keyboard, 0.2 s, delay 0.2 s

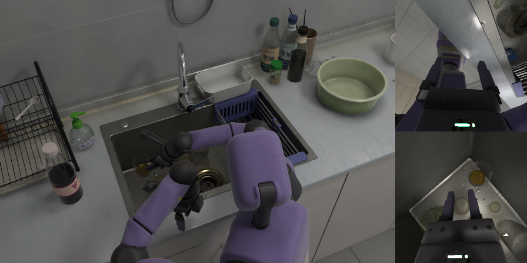R -187 1059 830, -65 75 15, 20 -2 98, 26. L -54 929 556, 0 100 0, 39 0 92, 68. Camera 1193, -2 74 68, 100 3 0

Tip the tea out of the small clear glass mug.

R> a11 f11 w13 q6 l5
